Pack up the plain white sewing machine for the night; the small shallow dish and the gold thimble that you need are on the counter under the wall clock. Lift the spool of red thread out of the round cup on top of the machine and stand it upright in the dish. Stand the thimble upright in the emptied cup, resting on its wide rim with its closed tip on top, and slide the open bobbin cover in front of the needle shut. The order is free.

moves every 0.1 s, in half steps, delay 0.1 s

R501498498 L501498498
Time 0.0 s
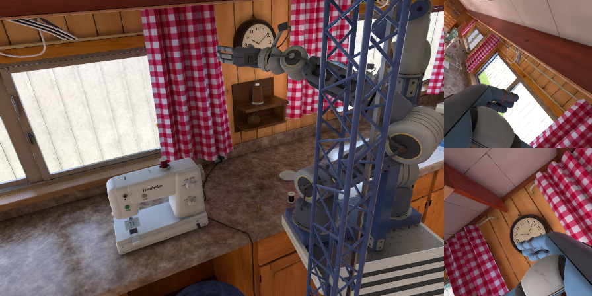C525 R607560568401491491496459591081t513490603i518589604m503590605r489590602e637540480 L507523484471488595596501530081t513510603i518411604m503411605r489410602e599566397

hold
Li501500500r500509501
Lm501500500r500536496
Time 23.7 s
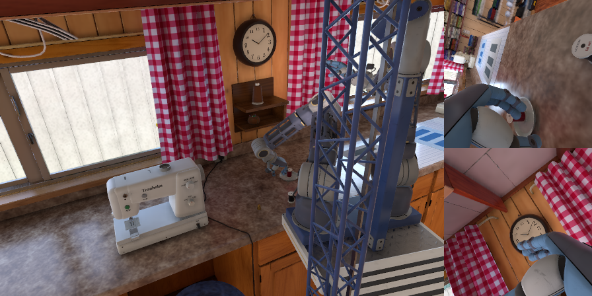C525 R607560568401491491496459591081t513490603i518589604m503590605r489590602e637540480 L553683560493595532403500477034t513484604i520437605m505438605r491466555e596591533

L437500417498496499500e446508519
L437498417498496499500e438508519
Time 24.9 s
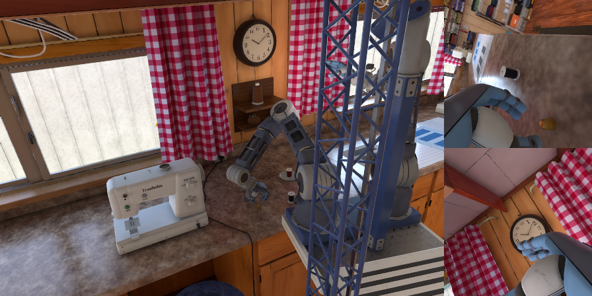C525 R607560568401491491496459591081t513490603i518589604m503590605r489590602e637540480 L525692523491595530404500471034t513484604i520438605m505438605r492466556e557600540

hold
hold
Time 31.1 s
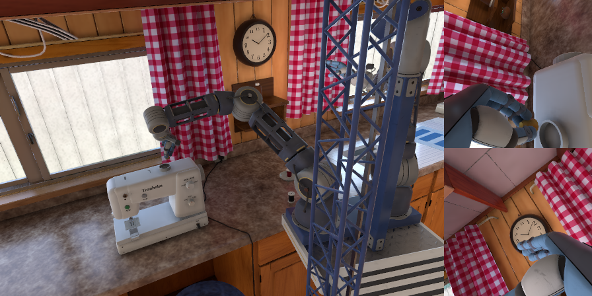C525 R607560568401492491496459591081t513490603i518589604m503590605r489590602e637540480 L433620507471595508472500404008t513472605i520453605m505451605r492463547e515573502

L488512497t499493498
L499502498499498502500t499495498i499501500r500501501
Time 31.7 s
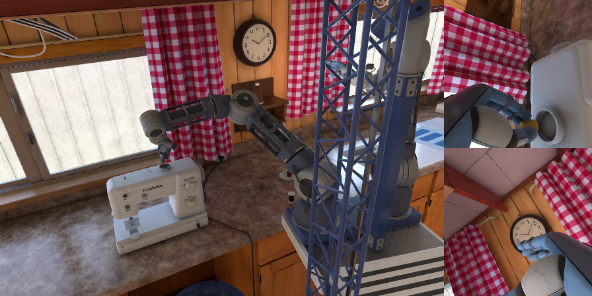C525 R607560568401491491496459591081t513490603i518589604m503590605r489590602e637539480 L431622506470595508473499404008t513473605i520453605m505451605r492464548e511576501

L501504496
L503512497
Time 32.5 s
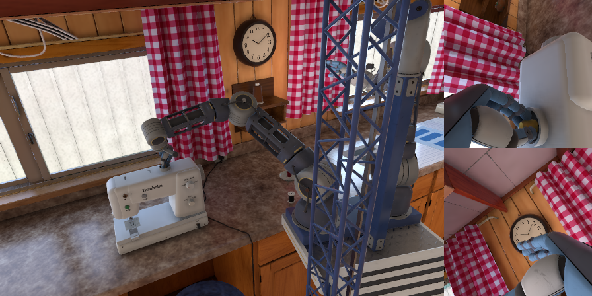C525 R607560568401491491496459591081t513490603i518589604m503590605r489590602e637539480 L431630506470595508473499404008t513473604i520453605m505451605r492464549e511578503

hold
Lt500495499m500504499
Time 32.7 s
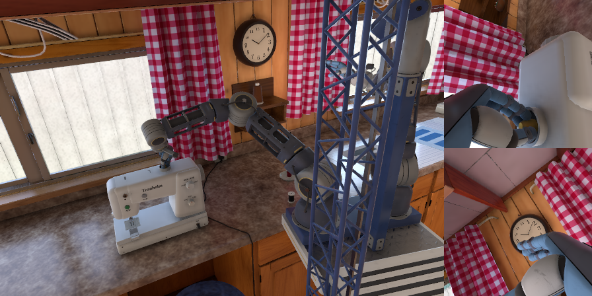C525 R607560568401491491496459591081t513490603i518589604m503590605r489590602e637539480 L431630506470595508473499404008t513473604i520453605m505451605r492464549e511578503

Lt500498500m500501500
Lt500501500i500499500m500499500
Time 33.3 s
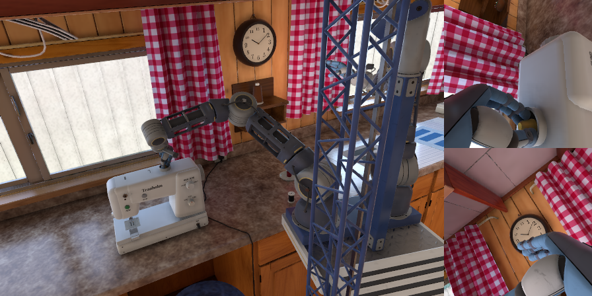C525 R607560568401491491496459591081t513490603i518589604m503590605r489590602e637539480 L431630506470595508473499404014t513475604i519450604m505446605r492465549e511578503

Lt500510500i501489501r500501505
Lt500511501i501488502r500501504
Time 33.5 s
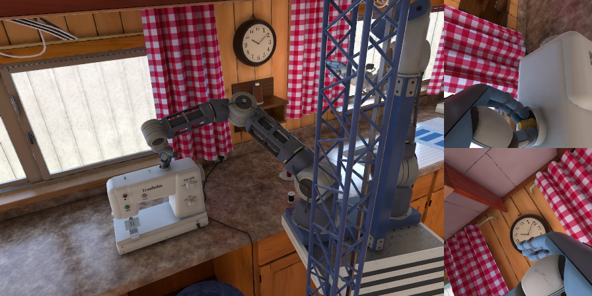C525 R607560568401491491496459591081t513490603i518589604m503590605r489590602e637539480 L431630506470595508473499404015t513474603i519449603m505445605r492465552e511578503

Lt500512501i502488502m501496501
Lt500516501i502484501m501493500
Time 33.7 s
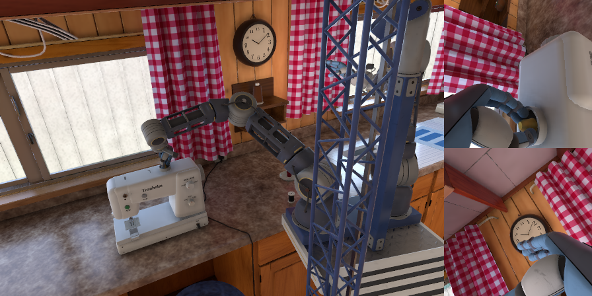C525 R607560568401491491496459591081t513490603i518589604m503590605r489590602e637539480 L430630506470595508473499404017t513475603i519447604m505444605r492466554e511578503

L504492499t500517501i502483501m501493500r500500501
L504480501t500523501i502478501m500489500
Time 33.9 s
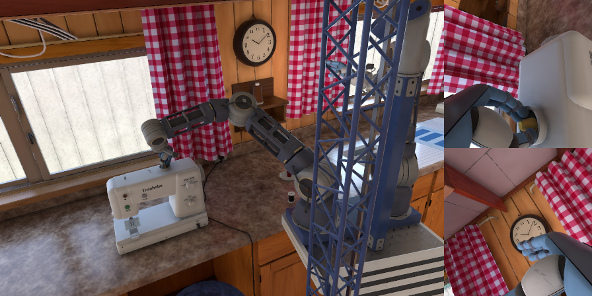C525 R607560568401491491496459591081t513490603i518589604m503590605r489590602e637539480 L430629505470595508473499404019t513476602i519447603m506441604r492466555e511578503

L504464499t501527500i502473500m500490500
L503452497t500505500i501489500m500495500
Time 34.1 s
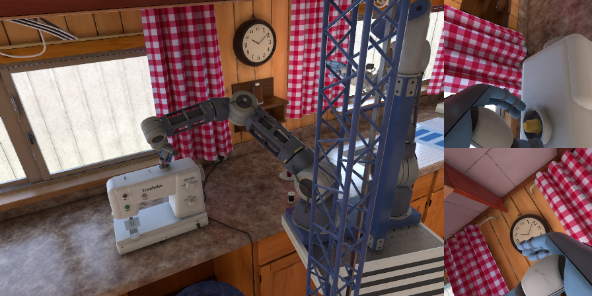C525 R607560568401491491496459591081t513490603i518589604m503590605r489590602e637539480 L431627506470595508473499404048t513493604i520430605m506434605r492466555e511577502

L515438492t500494501i499504501m500499501
L530430490t500490501i499510501e527470493
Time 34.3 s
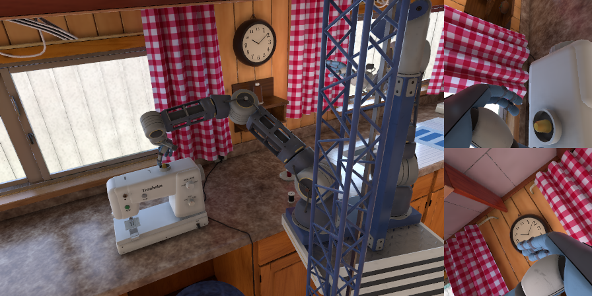C525 R607560568401491491496459591081t513490603i518589604m503590605r489590602e637539480 L431621506470595508473499404058t513498604i521423604m506431605r492466556e512575501

L550432486e542462500
L562446481t500497500m500501500
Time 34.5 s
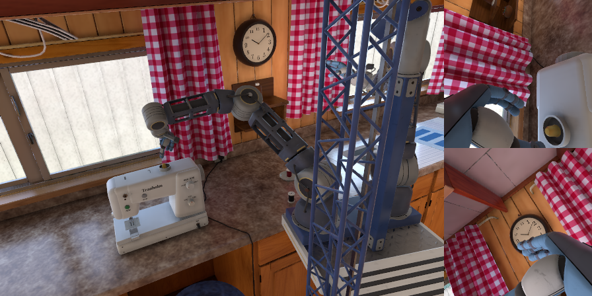C525 R607560568401491491496459591081t513490603i518589604m503590605r489590602e637540480 L435614505470595508473499404048t513491605i520430605m506431606r492466556e515572500

L553462482
L534476489
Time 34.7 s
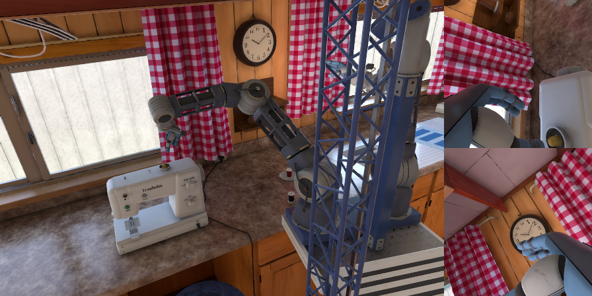C525 R607560568401491491496459591081t513490603i518589604m503590605r489590602e637540480 L442608503470595508473500404045t513490605i520432605m506432606r492466556e521567501

L516488494
L506494495
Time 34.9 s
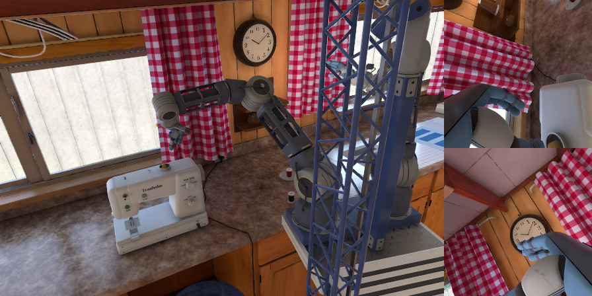C525 R607560568401491491496459591081t513490603i518589604m503590605r489590602e637540480 L445606502470595508473500404045t513490605i520432605m506432606r492466556e524564500

hold
hold
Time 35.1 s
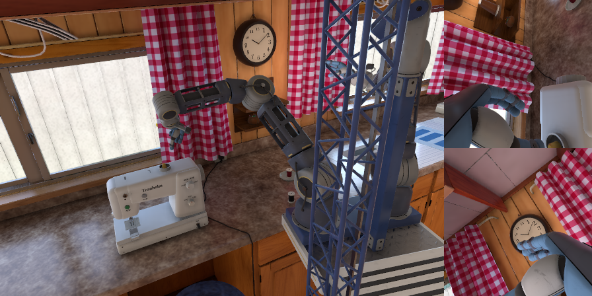C525 R607560568401491491496459591081t513490603i518589604m503590605r489590602e637540480 L445606502470595508473499404045t513489605i520432605m506432606r492466556e525564500

hold
hold
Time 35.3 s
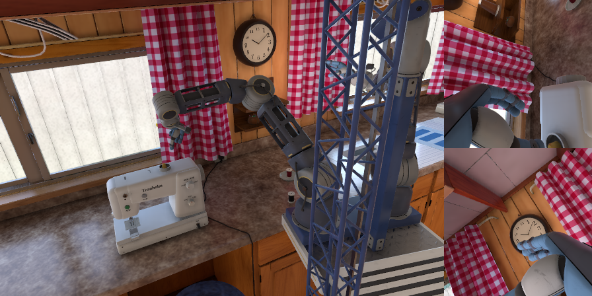C525 R607560568401491491496459591081t513490603i518589604m503590605r489590602e637540480 L445606502470595508473499404045t513489605i520432605m506432606r492466556e525564500

hold
hold
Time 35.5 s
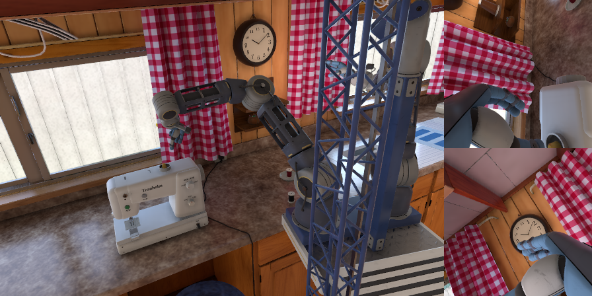C525 R607560568401491491496459591081t513490603i518589604m503590605r489590602e637540480 L445606502470595508473499404045t513489605i520432605m506432606r492466556e525564500

hold
hold
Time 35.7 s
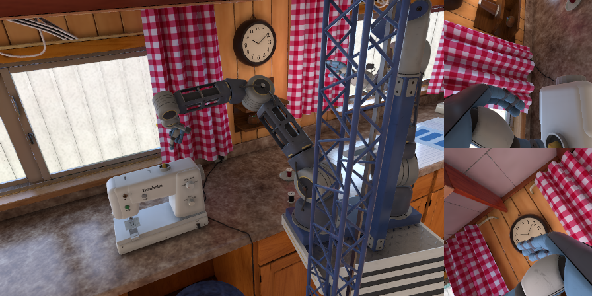C525 R607560568401491491496459591081t513490603i518589604m503590605r489590602e637540480 L445606502470595508473499404045t513489605i520432605m506432606r492466556e525564500

hold
hold
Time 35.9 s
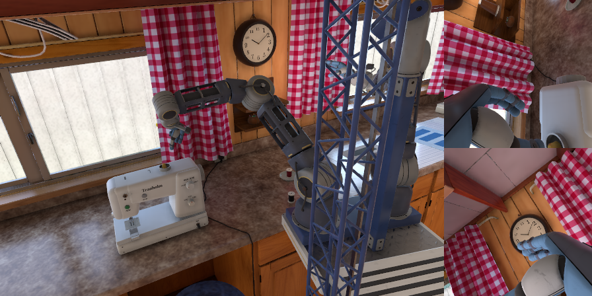C525 R607560568401491491496459591081t513490603i518589604m503590605r489590602e637540480 L445606502470595508473499404045t513489605i520432605m506432606r492466556e525564500

hold
hold
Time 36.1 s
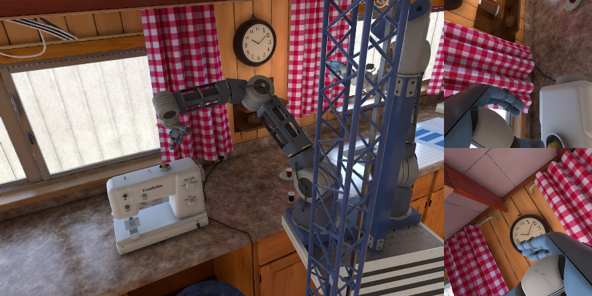C525 R607560568401491491496459591081t513490603i518589604m503590605r489590602e637540480 L445606502470595508473499404045t513489605i520432605m506432606r492466556e525564500

hold
hold
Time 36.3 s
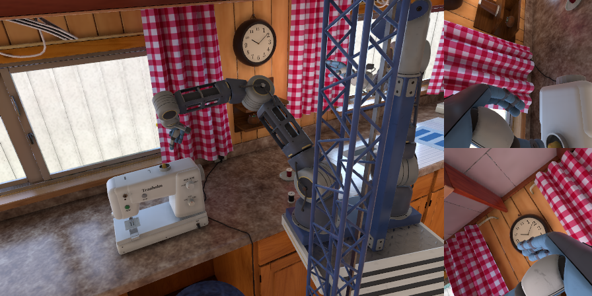C525 R607560568401491491496459591081t513490603i518589604m503590605r489590602e637540480 L445606502470595508473499404045t513489605i520432605m506432606r492466556e525564500

done
